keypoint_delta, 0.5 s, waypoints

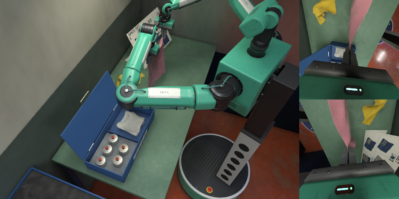R 84 928 1243, 0 100 0, -93 0 37, 2. L -11 929 1010, 0 100 0, 93 0 -36, 2. Base. Camera 2135, -1 78 62, 100 1 0

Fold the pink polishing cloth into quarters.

R500500500496499502504499499 L500500500495500502504500499 B500500500
